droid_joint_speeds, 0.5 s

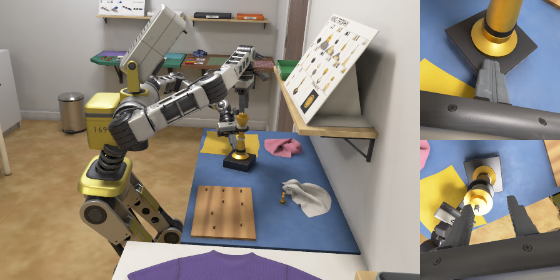R joints 114 -10 -89 55 -70 100 87, 444 103 267, 3 0 -100, -35 -94 -1, 47. L joints 65 73 -83 110 -60 40 -58, 427 186 51, 23 -74 -63, -96 -29 -1, 0. Torso joints 320. Base. Camera 284 -1310 751, 2 91 -41, 100 -1 2

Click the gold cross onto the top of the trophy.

[-0.01, 0.57, 0.04, 0.77, -0.13, -0.10, -0.44, 0.60, 0.00, 0.00, 0.00, 0.00, 0.00, 0.00, 0.00, 0.96, 0.000, 0.000, 0.000, 0.000]
